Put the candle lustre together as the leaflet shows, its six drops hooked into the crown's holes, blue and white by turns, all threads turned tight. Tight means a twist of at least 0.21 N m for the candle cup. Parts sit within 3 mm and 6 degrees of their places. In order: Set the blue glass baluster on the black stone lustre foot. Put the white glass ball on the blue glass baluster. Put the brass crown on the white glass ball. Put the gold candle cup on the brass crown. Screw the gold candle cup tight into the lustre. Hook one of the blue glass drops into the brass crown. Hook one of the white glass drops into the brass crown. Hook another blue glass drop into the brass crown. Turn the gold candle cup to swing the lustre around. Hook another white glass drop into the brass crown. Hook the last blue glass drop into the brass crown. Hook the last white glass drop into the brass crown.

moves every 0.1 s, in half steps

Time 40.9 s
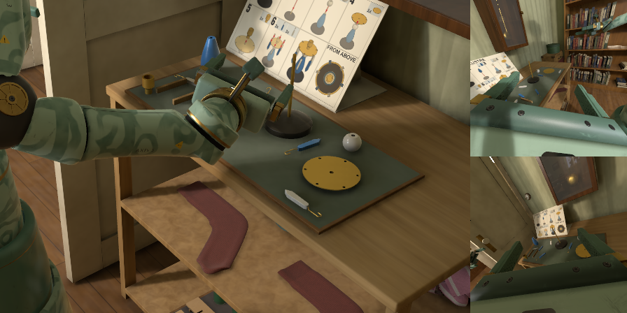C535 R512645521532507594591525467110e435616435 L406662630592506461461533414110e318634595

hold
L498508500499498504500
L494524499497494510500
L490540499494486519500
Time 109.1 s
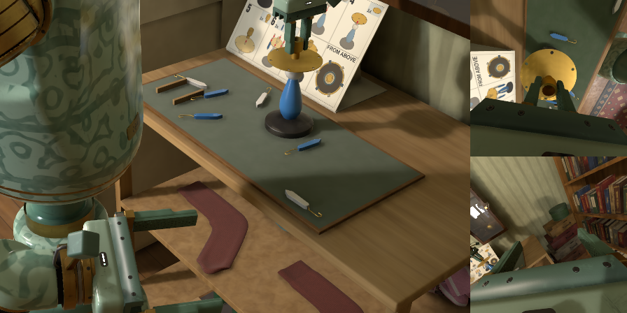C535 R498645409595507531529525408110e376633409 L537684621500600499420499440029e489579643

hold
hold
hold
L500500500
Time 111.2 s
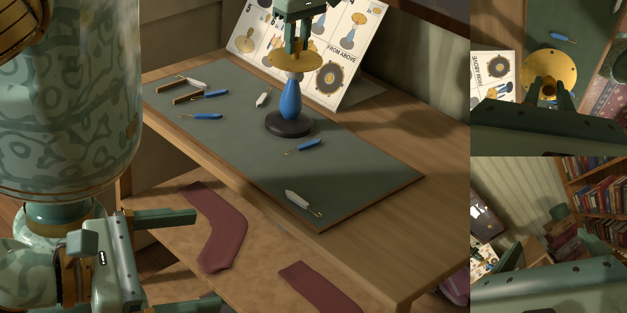C535 R498645409595507531529525408110e376632409 L537684622500600499420500440029e489579643

L500502500500500500515
hold
L500500500
hold
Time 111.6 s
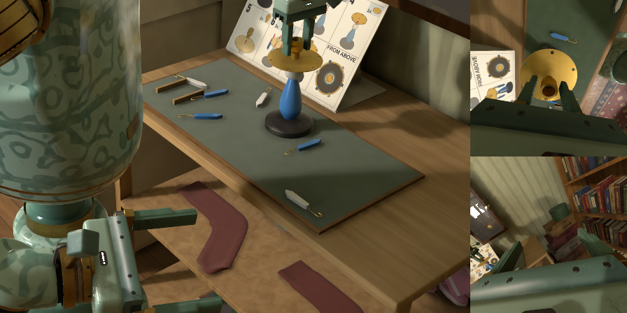C535 R498645409595507531529525408110e376633409 L537685622500600499420500440044e489579643

hold
hold
L500500500500500500460
L500500500500500500460
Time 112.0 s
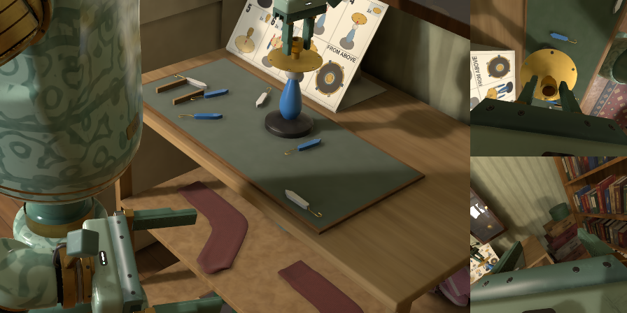C535 R498645409595507531529525408110e376632409 L537684622500600499420499440030e489579643

L500500500500500500470
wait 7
L500502502
hold
hold
L500502502500500500515
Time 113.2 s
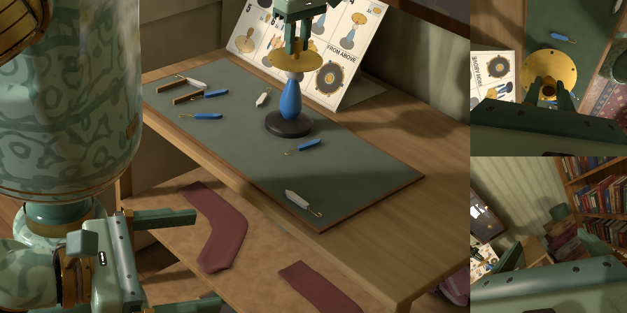C535 R498645409595507531529525408110e376632409 L537684621500600499420499440029e489579643

hold
L500500500
hold
L498498498500500500460
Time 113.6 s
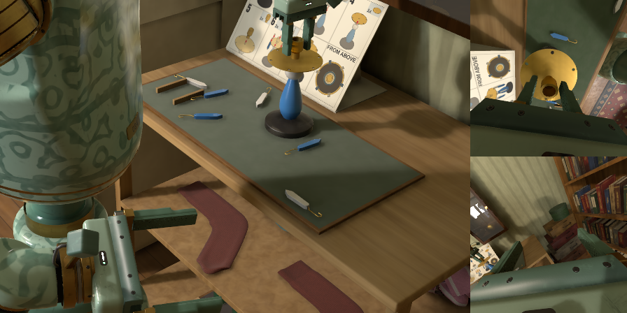C535 R498645409595507531529525408110e376633409 L537685622500600499420499440042e489579643

L498500500500500500460
L500500500500500500471
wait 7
L500502500
hold
hold
L500502502500500500515
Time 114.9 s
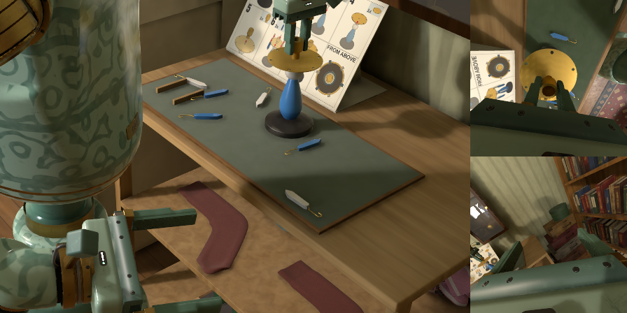C535 R498645409595507531529525408110e376632409 L537685622500600499420499440029e489579643

hold
L500500500
hold
hold
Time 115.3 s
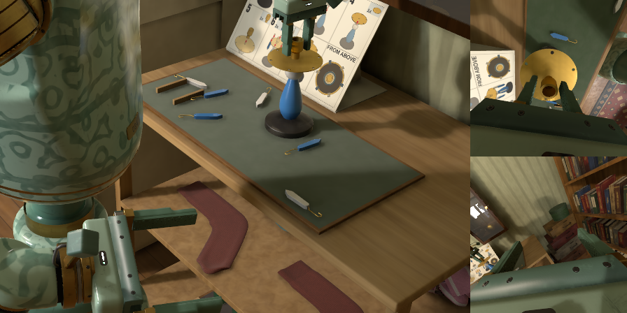C535 R498645409595507531529525408110e376633409 L537685622500600499420499440044e489579643

hold
L500500500500500500460
L500500500500500500460
L500498500500500500461
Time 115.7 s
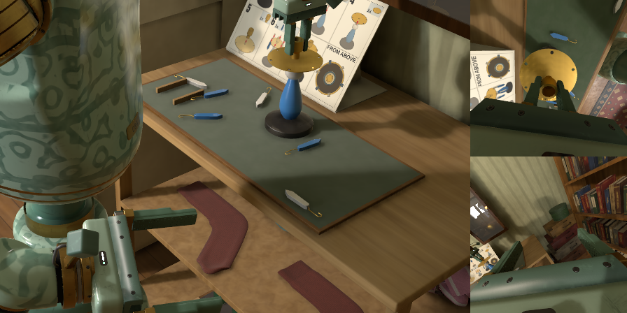C535 R498645409595507531529525408110e376632409 L537685622500600499420499440029e489579643

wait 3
L500500500
L500502500
hold
hold
L500502502500500500515
hold
L500500500
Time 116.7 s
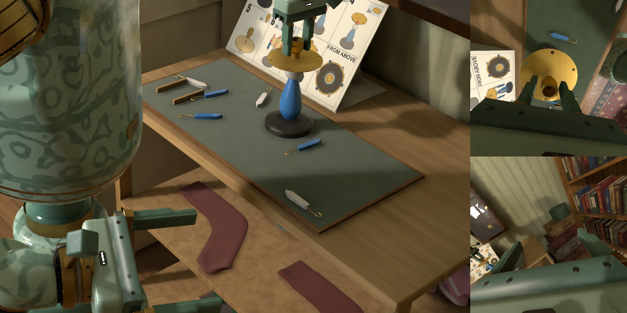C535 R498645409595507531529525408110e376633409 L537685622500600499420499440044e489580643

hold
L498498500
hold
L500500500500500500460
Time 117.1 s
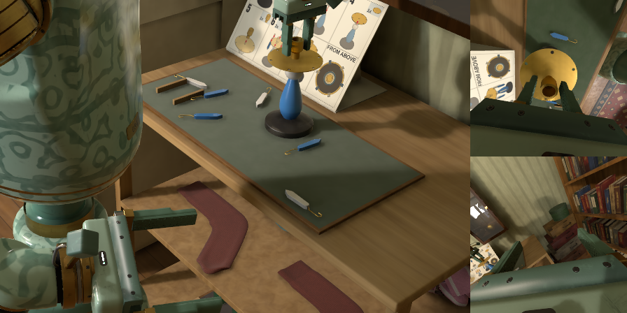C535 R498645409595507531529525408110e376632409 L537685622500600499420500440044e489579643

L500500500500500500460
L500500500500500500470
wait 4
L500502500
hold
hold
L500502500500500500515
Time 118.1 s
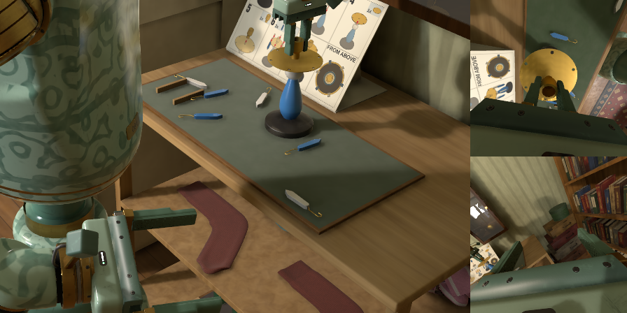C535 R498645409595507531529525408110e376632409 L537685622500600499420500440029e489579643

hold
L500500500
hold
hold
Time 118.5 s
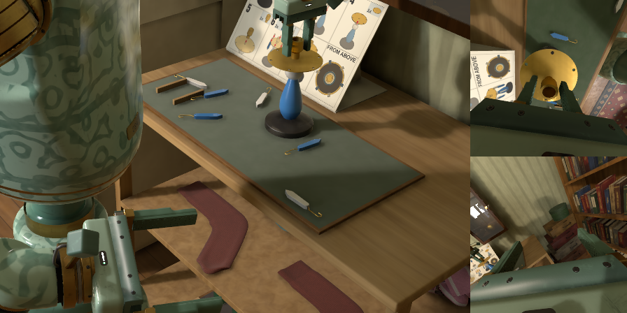C535 R498645409595507531529525408110e376633409 L537685622500600499420500440044e489579643

L498500500500500500460
L500500500500500500460
L500500500500500500470
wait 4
L500502500
hold
hold
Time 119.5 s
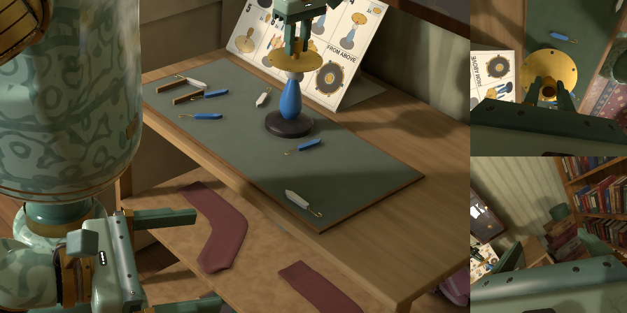C535 R498645409595507531529525408110e376632409 L537685622500600499420500440029e489579643

L500502500500500500515
hold
L500500500
hold
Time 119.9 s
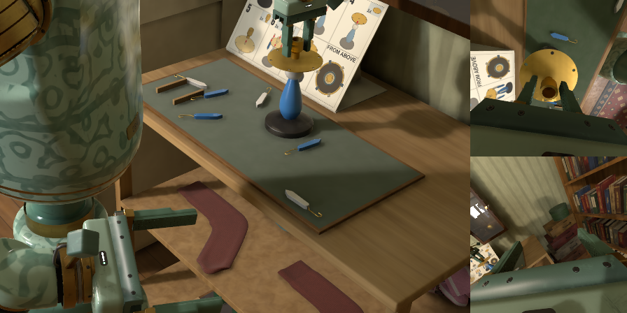C535 R498645409595507531529525408110e376633409 L537685622500600499420500440044e490580643

L498498500500500500460
L498498500500500500460
L500500500500500500471
hold
hold
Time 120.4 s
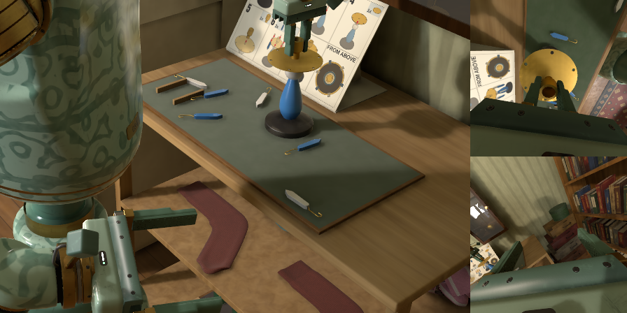C535 R498645409595507531529525408110e376632409 L537685622500600499420500440029e490579643

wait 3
L500502500
hold
hold
L500502500500500500515
hold
L500500502
